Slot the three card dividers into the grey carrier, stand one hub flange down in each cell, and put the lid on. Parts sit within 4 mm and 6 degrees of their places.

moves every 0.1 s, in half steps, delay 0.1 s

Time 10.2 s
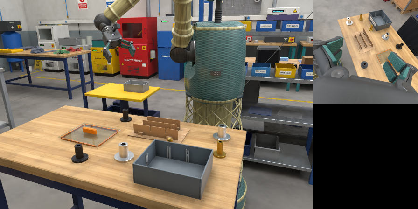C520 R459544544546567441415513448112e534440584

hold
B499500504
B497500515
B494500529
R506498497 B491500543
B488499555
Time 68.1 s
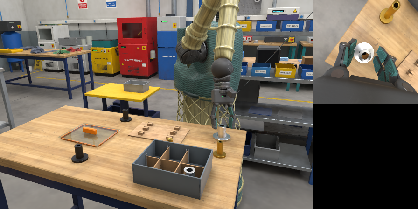C520 R566607482500595468400500502058e585452563

R500500500
hold
hold
R500500500
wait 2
R500500500500500500460
R500500500500500500460
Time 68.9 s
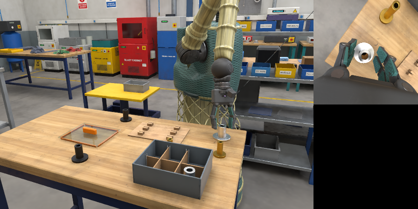C520 R566607481500595468400500502058e585452563

R500500500500500500460
R500500500500500500460
hold
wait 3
R500478500
R500454500
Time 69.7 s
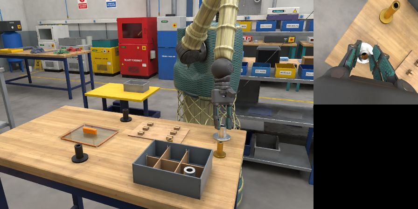C520 R566607481500595468400500502032e586451564

R502426502
R500406498e559480568
R489408481500504500500e530482552
R473422458500508500500e517496522
R457450430500512500500e513518482
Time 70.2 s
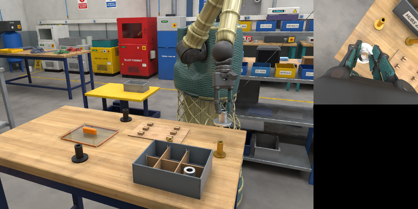C520 R564586479499595467400501504031e597447577

R449474415500516502500e509534450
R447488407498516502500e502542437
R443492408498516500500e498548432
R442496410498518500500e491550431
R444500411498518500500e487552431
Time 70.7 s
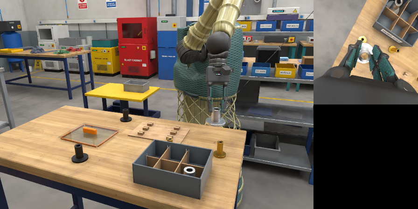C520 R549580455494595469402500519031e597459560

R449502415498516500500e484552434
R451504418498514502500e480552438
R454506422498514502500
R455510428498514500500e487560443
R462516437498512500500e490558449
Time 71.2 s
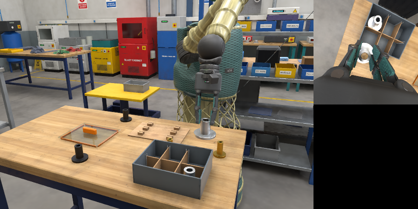C520 R535581432489595470406500533031e593475542

R470522448498510500500
R479522467498506500500
R490520485498502500500
R497510496498502500500
hold
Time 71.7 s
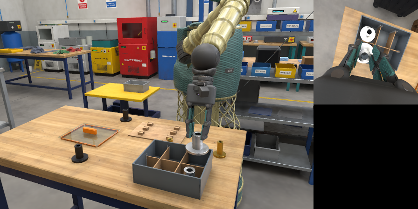C520 R529587422487595471408500539031e590484535

hold
hold
hold
R500518502
R502540502498500502500
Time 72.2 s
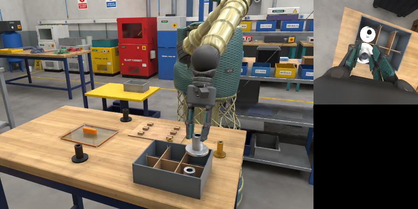C520 R529588422487595470408500539031e590484534

R502556500
R502560500
R500552502
R499542504
R500528502e491508491
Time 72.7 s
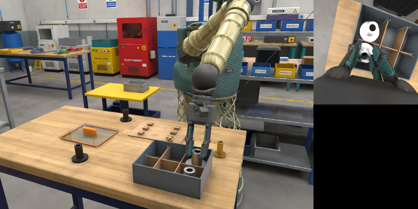C520 R529603422486594470408499539031e590491530

R502518502
R502508502
R500502502
hold
hold
R500502500500500500510
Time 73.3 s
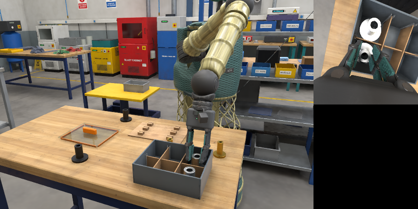C520 R529606422486594469408500539031e589491530

R500502500500500500505
hold
hold
hold
hold
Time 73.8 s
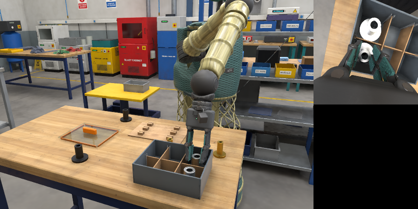C520 R529606422487594469408500539036e588491529

hold
hold
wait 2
R500480502
R498456502
R490434503
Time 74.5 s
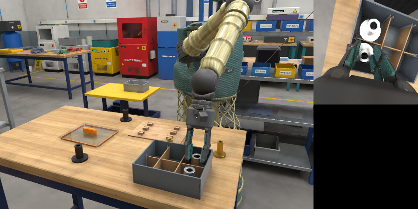C520 R529602422486594470408500539036e589489531

R477424506500502500515
R445440512
R416466521500504500500e450468504
R400484523498504500500e439472499
R398490524498504500500e439480495
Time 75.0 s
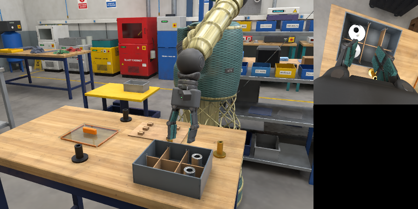C520 R512589426486594469409500542051e580481533

R401492525498506502500e439484495
R401496525e438488493
R399498526500504500500e436492494
R398498524498506500500e434494494
R400500523498506500500e435496496
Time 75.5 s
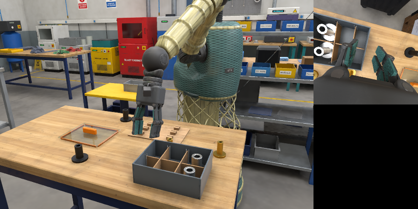C520 R483588432484594469411500546051e562478531

R403498525498504502500e433496498
R401498527498504502500
R401498525498506500500
R402500523
R406500522498504502500
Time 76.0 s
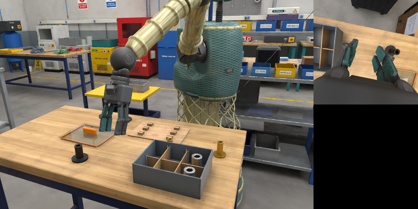C520 R456588439482593468413500550051e543478531

R413504523498506502500e438506501
R417506523
R420510520500504500500
R428518519500504500500
R443526513498502502500
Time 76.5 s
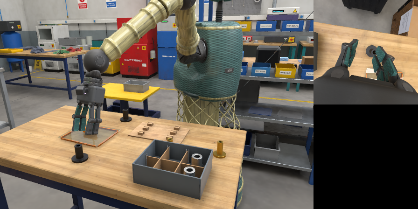C520 R433591445481593469415500553051e526482530

R455530513498502502500
R473528508
R490524503
R500514502
R502502502
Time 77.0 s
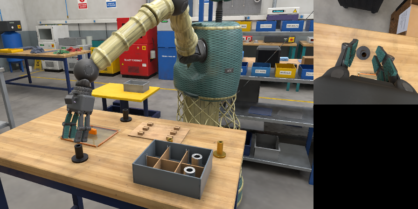C520 R426599446480593469416500554051e520486529

hold
hold
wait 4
R502496502
hold
hold
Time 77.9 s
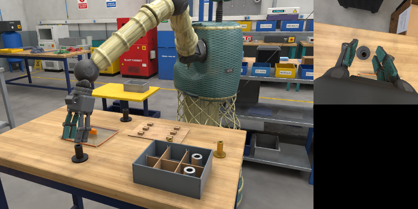C520 R426598446480593468416500554051e520486529

R502498502
hold
R502504502e492498503
R500516502
R499526504
R500530502
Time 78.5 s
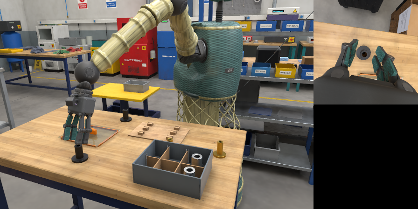C520 R426602447480593469416500554051e519487529

R502526500
R502520502
R500510502
R500502502
hold
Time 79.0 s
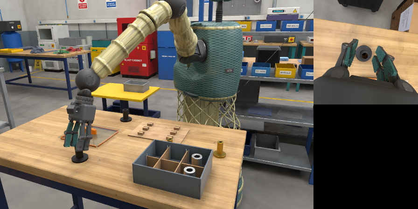C520 R426607447480593468416500554051e517489528

hold
hold
R502498502500502500460
R502498502500502500460
R500498500500500500460
R500498500500498500474
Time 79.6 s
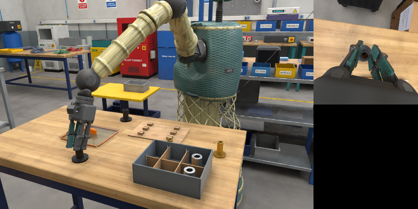C520 R426607447480593469416500554026e518489528

hold
hold
R502498502
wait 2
R502480502
R502458502
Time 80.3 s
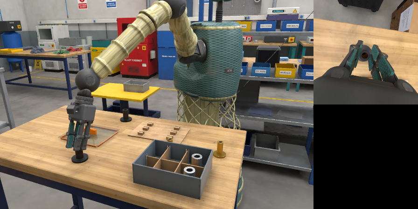C520 R426606447480593469416500554026e518489528

R502428502e516468514
R506406501e521460519
R519402495e531462516
R538414486e540470510
R564440472500496502500
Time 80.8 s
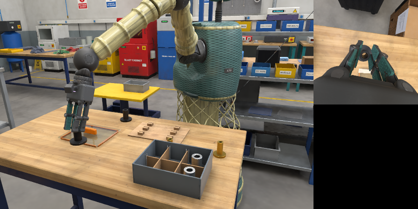C520 R429584445480593468416500554026e526479532

R583466463500494502500
R591482458500494500500
R592490456500494500500
R591498458500494500500
R593496458500494500500e554504496
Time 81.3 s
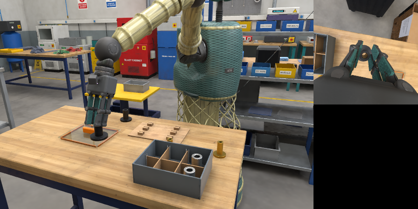C520 R453580434481593468413499549026e543479530

R595494459500494500500e552504496
R595494459500496500500e556510494
R593496459500496500500e554512494
R589498460500494500500e552514494
R583500463500494500500
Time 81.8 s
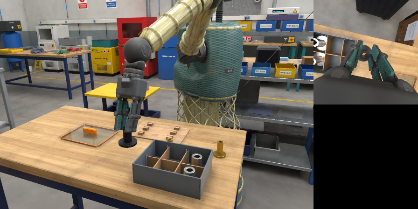C520 R479580422482593467411499545026e559482529

R582502465500494500500
R578504466498494500500
R570508469
R561512475500496498500
R551516478
